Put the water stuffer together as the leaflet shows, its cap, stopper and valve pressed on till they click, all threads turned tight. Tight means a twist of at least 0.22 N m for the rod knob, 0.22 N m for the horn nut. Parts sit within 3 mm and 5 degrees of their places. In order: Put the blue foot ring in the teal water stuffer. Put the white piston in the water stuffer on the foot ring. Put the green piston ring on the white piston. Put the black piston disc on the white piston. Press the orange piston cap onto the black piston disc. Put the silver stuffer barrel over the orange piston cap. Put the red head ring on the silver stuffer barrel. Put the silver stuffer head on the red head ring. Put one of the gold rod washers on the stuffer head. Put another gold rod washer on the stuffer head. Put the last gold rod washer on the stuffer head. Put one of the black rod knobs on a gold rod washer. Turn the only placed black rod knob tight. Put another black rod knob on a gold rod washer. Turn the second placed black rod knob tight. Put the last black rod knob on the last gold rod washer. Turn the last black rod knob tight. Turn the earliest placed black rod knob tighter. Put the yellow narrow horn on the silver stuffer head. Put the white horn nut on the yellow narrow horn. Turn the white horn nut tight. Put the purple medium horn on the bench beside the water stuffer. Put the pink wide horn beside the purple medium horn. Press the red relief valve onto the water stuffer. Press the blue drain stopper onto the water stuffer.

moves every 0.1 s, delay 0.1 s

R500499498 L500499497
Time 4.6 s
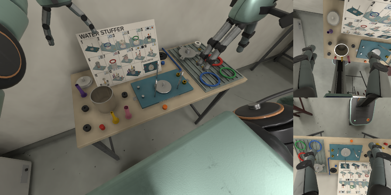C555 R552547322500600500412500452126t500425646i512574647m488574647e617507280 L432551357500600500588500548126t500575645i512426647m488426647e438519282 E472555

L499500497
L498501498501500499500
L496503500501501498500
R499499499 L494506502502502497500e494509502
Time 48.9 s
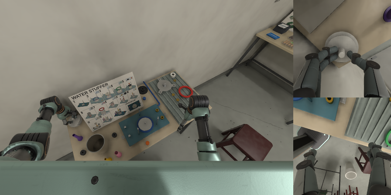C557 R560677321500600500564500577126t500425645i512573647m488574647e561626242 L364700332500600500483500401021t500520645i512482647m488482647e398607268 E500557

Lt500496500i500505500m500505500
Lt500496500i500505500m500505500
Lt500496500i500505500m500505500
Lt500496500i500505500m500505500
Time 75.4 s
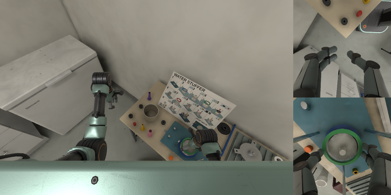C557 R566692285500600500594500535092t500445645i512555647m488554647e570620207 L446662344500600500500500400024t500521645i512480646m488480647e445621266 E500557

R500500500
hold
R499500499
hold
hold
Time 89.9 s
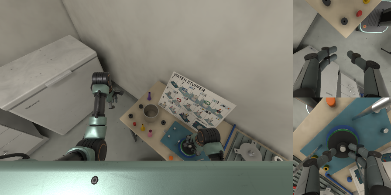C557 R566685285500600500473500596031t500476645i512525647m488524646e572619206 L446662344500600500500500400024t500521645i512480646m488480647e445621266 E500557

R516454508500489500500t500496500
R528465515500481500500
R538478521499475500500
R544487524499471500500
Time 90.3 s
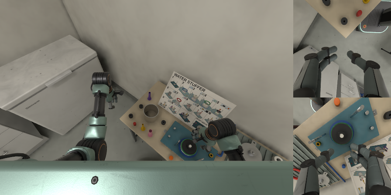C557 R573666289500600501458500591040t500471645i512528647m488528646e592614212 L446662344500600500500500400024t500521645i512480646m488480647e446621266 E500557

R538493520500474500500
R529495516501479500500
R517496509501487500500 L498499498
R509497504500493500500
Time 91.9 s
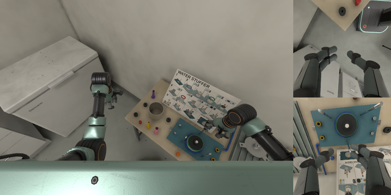C557 R591662299500600500423500564041t500471645i512528647m488529646e620598226 L444662344500600500500500400024t500521645i512480646m488480647e446621266 E500557

B485562480
B484564480
B485563480
B485561481
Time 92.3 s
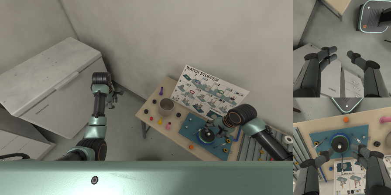C557 R592662299500600500423500564041t500471645i512528647m488529646e622598226 L445662344500600500500500400024t500521645i512480646m488480647e448621267 E500557

B486555482
B488550484
B490541487
B492531490
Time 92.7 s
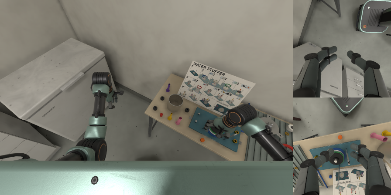C557 R592662300500600500423500564041t500471645i512528647m488529646e622598226 L446662344501600500500500400024t500521645i512480646m488480647e449621267 E500557

B494521493
B497510496
hold
hold
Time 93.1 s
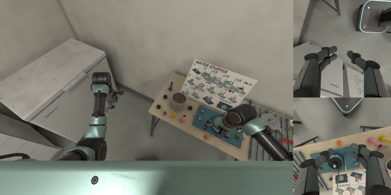C557 R592662299500600500423500564041t500471645i512528647m488529646e620598225 L446662344501600500500500400024t500521645i512480646m488480647e447621267 E500557

hold
hold
hold
R502512500t500501500i500498500m500499500
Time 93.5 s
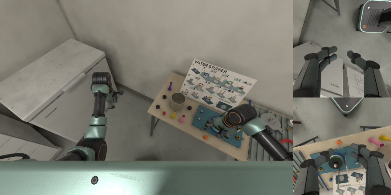C557 R592662299500600500423500564041t500471645i512528647m488529646e618598224 L445662344500600500500500400024t500521645i512480646m488480647e445621266 E500557

R508527503t500502500
R513538505t500510498i500493499m500493499
R515544506t500501500i500499500m500499500
R515545505t500509498i500492499m500492499
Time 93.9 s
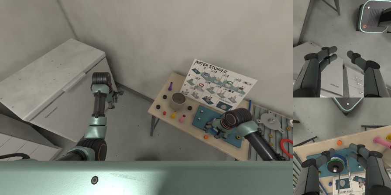C557 R596675301499600500423500564032t500476644i512524646m488525646e612604224 L446662344500600500500500400024t500521645i512480646m488480647e445621266 E500557

R514542504t500498501i500500501m500500501
R509534502
R503523500
R500513500m500501500
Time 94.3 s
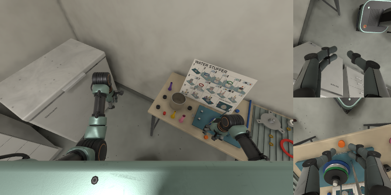C557 R601693303499600500423500564032t500475645i512524647m488524647e602613226 L446662344500600500500500400024t500521645i512480646m488480647e445621266 E500557

R500506499i500501500
hold
hold
R499499500
hold
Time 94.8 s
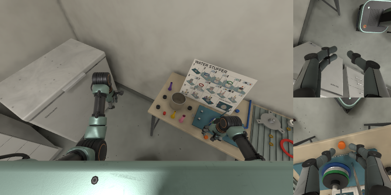C557 R601695303500600500423500564033t500475645i512524647m488525647e600614227 L446662344500600500500500400024t500521645i512480646m488480647e445621266 E500557

R499500499
R501508498
R503517498500500499500
R502519499
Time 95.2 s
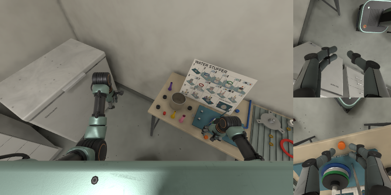C557 R602697303500600500423500564033t500475645i512524647m488525647e600614227 L446662344500600500500500400024t500521645i512480646m488480647e445621266 E500557

R500517499
R499510499
R499505499
hold
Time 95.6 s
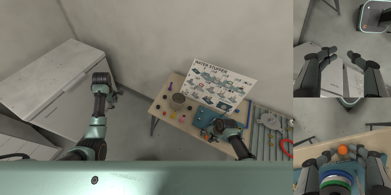C557 R602704303500600500423500564033t500474645i512524647m488525647e596617229 L446662344500600500500500400024t500521645i512480646m488480647e445621266 E500557

hold
hold
Rt500505500i500494500m500495500
hold
Rt500505500i500494500m500495500
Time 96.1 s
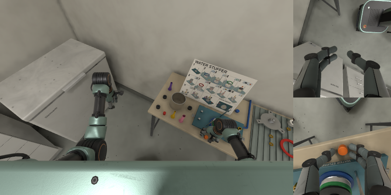C557 R602705303500600500423500564031t500475645i512523647m488524647e596617229 L446662344500600500500500400024t500521645i512480646m488480647e445621266 E500557

Rt500505500i500494500m500495500
Rt500505500i500494500m500495500
Rt500500501i500498499m500495500
Rt500502499i500497498m500498499
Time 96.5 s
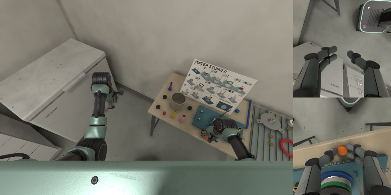C557 R602705303500600500423500564019t500481646i512517648m488518647e596617229 L446662344500600500500500400024t500521645i512480646m488480647e445621266 E500557

Rt500508497i500493497m500496498
Rt500513495i500491497m500493497
Rt500510496i500493498m500494498
Ri500492498
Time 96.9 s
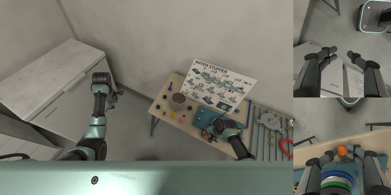C557 R602705303501600500423500564017t500482645i512516646m488517646e596617229 L446662344500600500500500400024t500521645i512480646m488480647e445621266 E500557

hold
R503491499
R509478497
R519466495
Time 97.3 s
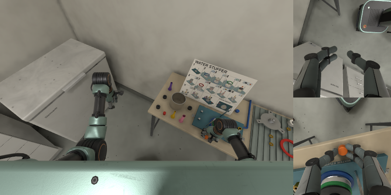C557 R604702303501600500423500564017t500482645i512516647m488517646e599614228 L446662344500600500500500400024t500521645i512480646m488480647e445621266 E500557

R528461494
R533458500t500509497i500491497m500493498
R533460510t500511496i500490496m500492497
R530465522m500491497
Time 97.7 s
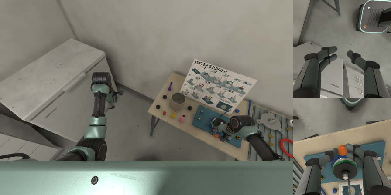C557 R616686303501600500423500564017t500482645i512516647m488517646e617600228 L446662344500600500500500400024t500521645i512480646m488480647e445621266 E500557

R526473534t500512496
R522479540
R517485538t500512495
R513491532i500490497
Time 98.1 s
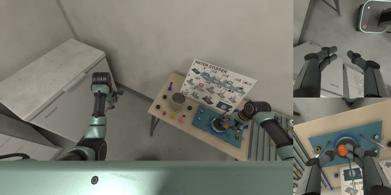C557 R626676315500600500423500564017t500482645i512516647m488516646e618599238 L445662344500600500500500400024t500521645i512480646m488480647e445621266 E500557

R509501522
R505508514
R501511507501500500500
R499512501
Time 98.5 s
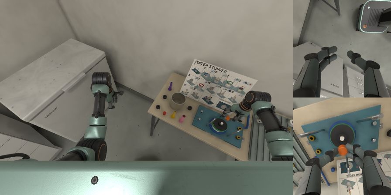C557 R631677327500600500423500564016t500483645i512516647m488517646e612604251 L445662344500600500500500400024t500521645i512480646m488480647e445621266 E500557

R499512498
R499510499
R499507499
R500504499
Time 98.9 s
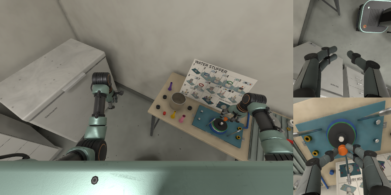C557 R631681327500600500423500564016t500483645i512516647m488517646e610606252 L446662344500600500500500400024t500521645i512480646m488480647e445621266 E500557

hold
R499500499
R499500499
hold
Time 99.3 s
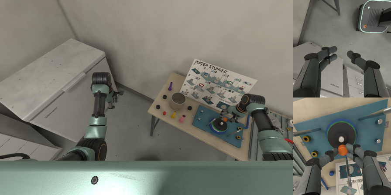C557 R631683327500600500423500564016t500483645i512516647m488517646e609606252 L446662344500600500500500400024t500521645i512480646m488480647e445621266 E500557

hold
hold
R498499498
R497499496
R496500494
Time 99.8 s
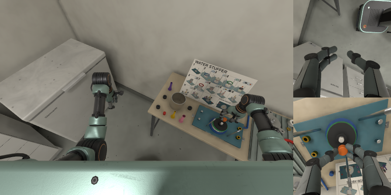C557 R631683327500600500423500564016t500483645i512516647m488517646e609606252 L446662344500600500500500400024t500521645i512480646m488480647e445621266 E500557

R496500494
R496500494
R496499494
R496499495
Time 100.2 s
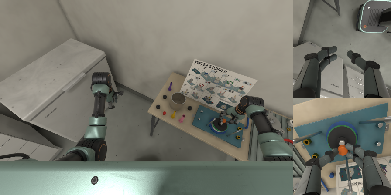C557 R629684325500600500423500564016t500483645i512516647m488517646e609607250 L446662344500600500500500400024t500521645i512480646m488480647e445621266 E500557

R496500495
R496501495499500500500
R497502496
R498503497
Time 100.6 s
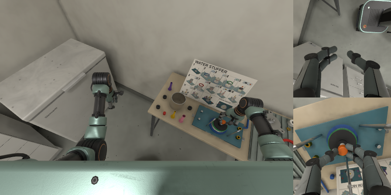C557 R628685323500600499423500564016t500483645i512516647m488517646e609607248 L446662344500600500500500400024t500521645i512480646m488480647e445621266 E500557

R499504498
R499504499
R499504499
R499504499
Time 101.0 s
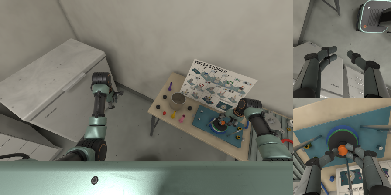C557 R628687322500600499423500564016t500483645i512516647m488517646e608608248 L446662344500600500500500400024t500521645i512480646m488480647e445621266 E500557

R499503499
R499503499
hold
hold
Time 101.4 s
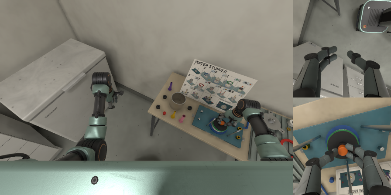C557 R628689323500600500423500564016t500483645i512516647m488516646e608608249 L446662344500600500500500400024t500521645i512480646m488480647e445621266 E500557

hold
R499501499t500515495i500487495m500488496
R499503499t500524489i500479491m500481492
R499506499t500529485i500476489m500477490
R499509499t500529484i500476489
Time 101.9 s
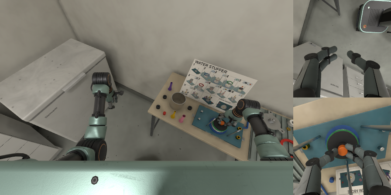C557 R628689323500600500423500564015t500483645i512515646m488516646e608608249 L446662344500600500500500400024t500521645i512480646m488480647e445621266 E500557

R499510498m500478490
R499512498t500529484
R499513499
R499513499
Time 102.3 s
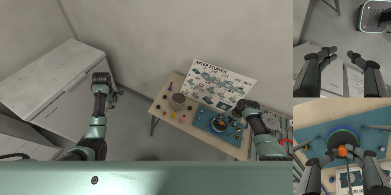C557 R629690324500600500423500563015t500483644i512514646m488515645e608609251 L446662344500600500500500400024t500521645i512480646m488480647e446621267 E500557

R500513499
hold
R500513498
hold
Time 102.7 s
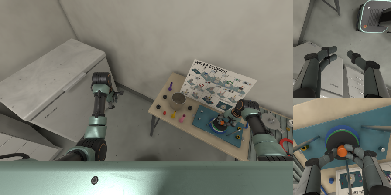C557 R629690324500600500423500564014t500482644i512513645m488514644e608609252 L446662345500600500500500400024t500521645i512480646m488480647e446621267 E500557

hold
R500509498
R500505498
R500503498
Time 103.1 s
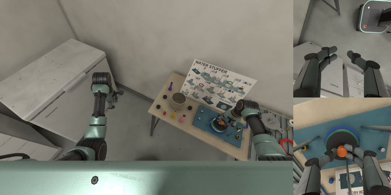C557 R629690324500600500423500564014t500482644i512512644m488514644e608609251 L446662344500600500500500400024t500521645i512480646m488480647e446621267 E500557

R500502499
hold
hold
R500502498
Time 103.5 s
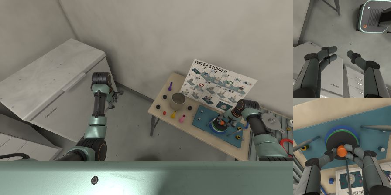C557 R628690323500600500423500564015t500482645i512513645m488514644e607609250 L446662344500600500500500400024t500521645i512480646m488480647e445621266 E500557

hold
hold
R500501499
hold
R500500499
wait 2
R500500498t500524489i500483493m500484494
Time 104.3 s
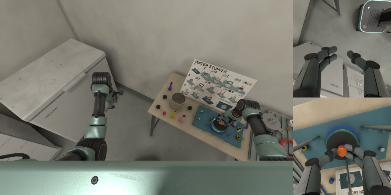C557 R628690323500600500423500564015t500482645i512513645m488514645e607609249 L446662344500600500500500400024t500521645i512480646m488480647e445621266 E500557

R500499498t500508497i500494498m500494498
Rt500499500i500501500m500501500
R500498499t500498500i500502500m500502500
Rt500497500i500503500m500503500
R499496499t500497500i500503500m500503500
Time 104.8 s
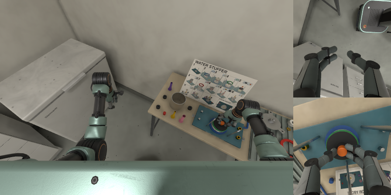C557 R628689322500600500423500564019t500479645i512515646m488517645e607609249 L446662344500600500500500400024t500521645i512480646m488480647e445621266 E500557

R496484503500502500500t500488500i500516500m500514501
R491473509500504500500t500480500i500524500m500522501
R481476523501507499500t500475500i500528500m500527501
R472486535501510499500t500473500i500528500m500528500
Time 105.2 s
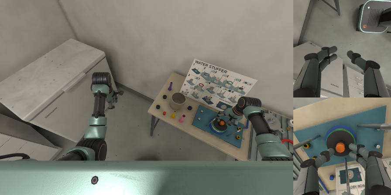C557 R626684325500600499425500566044t500468645i512529646m488529646e608608249 L445662344500600500500500400024t500521645i512480646m488480647e445621266 E500557

R467491541500512500500t500473500i500527500m500528500
R465493542500512500500t500481500i500521500m500521500
R464494539500512500500t500489500i500512500
R462494535500512500500
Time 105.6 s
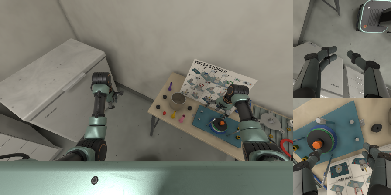C557 R613679341500600500437500577110t500436646i512563647m488563647e597611264 L446662344500600500500500400024t500521645i512480646m488480647e445621266 E500557

R460494531500512500500t500499500
R456493529501513500500
R453493525501513500500
R452494521500512499500
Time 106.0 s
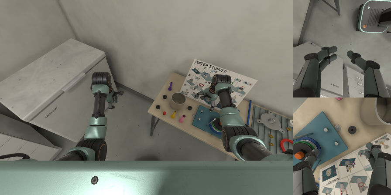C557 R595677356500600500453500588119t500432646i512568647m488567647e582611278 L446662343500600500500500400024t500521645i512480646m488480647e445621265 E500557

R450495518500512500500
R449494515500512500500
R450494513501512500500
R452495512501512500500
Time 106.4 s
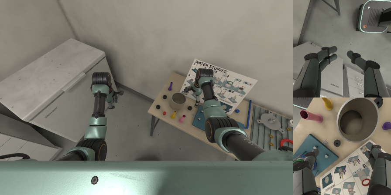C557 R575675364500600499470501595119t500432646i512568647m488567647e569610285 L446662343500600500500500400024t500521645i512480646m488480647e446621265 E500557

R465502508500509500500
R481509504500504500500
R492510501
R499505500
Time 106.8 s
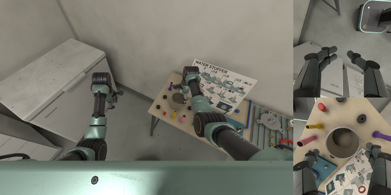C557 R559676368501600500482501598119t500432646i512568647m488567647e559607289 L446662343500600500500500400024t500521645i512480646m488480647e446621265 E500557

R501502499
hold
hold
hold
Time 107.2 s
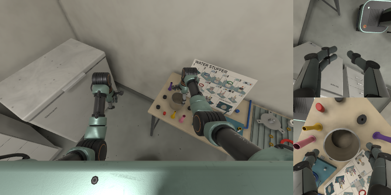C557 R559678369500600500482500598119t500432646i512568647m488567647e559606290 L446662343500600500500500400024t500521645i512480646m488480647e446621265 E500557

hold
hold
R501499498
hold
hold
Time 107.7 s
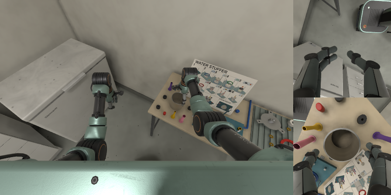C557 R559678369500600500482500598119t500432646i512568647m488567647e559607290 L446662343500600500500500400024t500521645i512480646m488480647e446621265 E500557

hold
R501507498
R501516497
R501517498
R500513499
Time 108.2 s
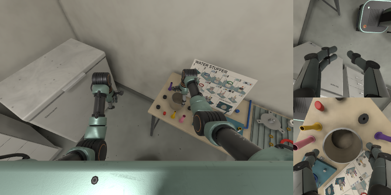C557 R559682368500600500482500598119t500432646i512568647m488567647e559606290 L446662343500600500500500400024t500521645i512480646m488480647e446621265 E500557

R500509499
R500504498
hold
hold
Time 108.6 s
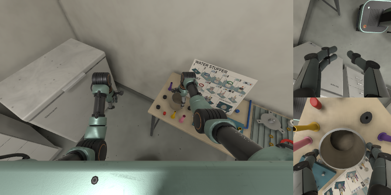C557 R559686368500600500482500598119t500432646i512568647m488567647e559605292 L446662343500600500500500400024t500521645i512480646m488480647e446621265 E500557

hold
Rt500505500i500496500m500497500
Rt500506500i500495500m500496500
Rm500496500
Ri500496500m500496500
Rt500501500i500496500m500496500
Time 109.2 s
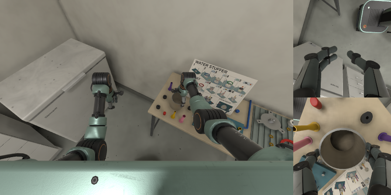C557 R559687368500600500482500598108t500438646i512562647m488562647e559605292 L446662343500600500500500400024t500521645i512480646m488480647e446621265 E500557

Rt500502500i500501500m500496500
Rt500503500i500501500m500496500
Rt500501500i500499500m500501500
Rt500509501i500490501m500493501
Rt500521502i500482502m500483502
Rt500530500i500476501m500476501
hold
R500496499t500530499i500476500m500476500
R500483498i500476501
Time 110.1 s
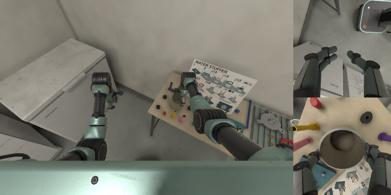C557 R560686368500600500482500598100t500441646i512559647m488558647e559605292 L446662343500600500500500400024t500521645i512480646m488480647e446621265 E500557

R502468497
R514461489
R526461480
R535464474500501500500
